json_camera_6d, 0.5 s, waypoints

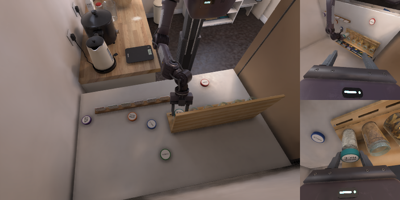R 160 74 784, 2 86 51, 100 2 -7, 59. L 442 -447 601, -37 83 43, 84 10 53, 80. Base. Camera 862, -4 -49 -87
{"right": {"position": [0.160, 0.074, 0.784], "rotation": [0.068, -0.513, 0.856, 0.998, 0.022, -0.066], "gripper": 0.059}, "left": {"position": [0.442, -0.447, 0.601], "rotation": [-0.392, -0.552, 0.736, 0.844, 0.103, 0.526], "gripper": 0.080}, "base": [0.000, 0.000, 0.000]}

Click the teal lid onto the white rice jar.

{"right": {"position": [0.159, 0.073, 0.778], "rotation": [0.067, -0.535, 0.842, 0.998, 0.021, -0.066], "gripper": 0.048}, "left": {"position": [0.441, -0.445, 0.600], "rotation": [-0.391, -0.553, 0.735, 0.845, 0.101, 0.526], "gripper": 0.080}, "base": [0.000, 0.000, 0.000]}
